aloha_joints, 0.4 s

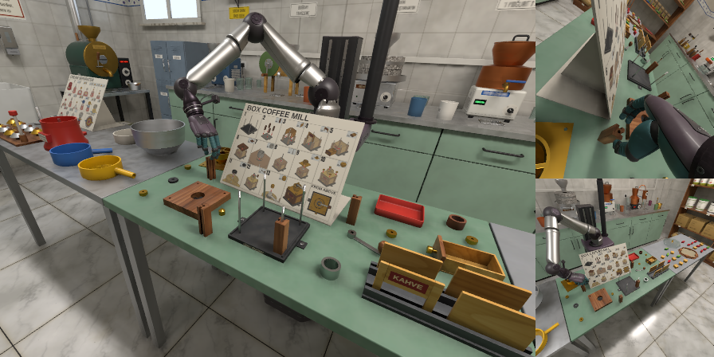R joints 79 53 42 88 0 65 -117, 399 -276 100, 0 0 -100, 31 95 0, 38, tips 15 20 124, 24 74 126, 7 73 125, -10 40 66, -22 39 60. Torso joints 667. Base. Camera 1013 303 419, -78 -43 -45, -50 86 4
[1.370, 0.932, 0.731, 1.544, 0.003, 1.139, -2.034, 0.40, 0.015, 0.020, 0.124, 0.024, 0.074, 0.126, 0.007, 0.073, 0.125, -0.010, 0.040, 0.066, -0.022, 0.039, 0.060, 0.667, 0.000, 0.000, 0.000]

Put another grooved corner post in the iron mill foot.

[1.360, 0.977, 0.713, 1.547, -0.013, 1.096, -2.050, 0.40, 0.015, 0.020, 0.124, 0.024, 0.074, 0.126, 0.007, 0.074, 0.125, -0.010, 0.040, 0.066, -0.021, 0.039, 0.059, 0.667, 0.000, 0.000, 0.000]
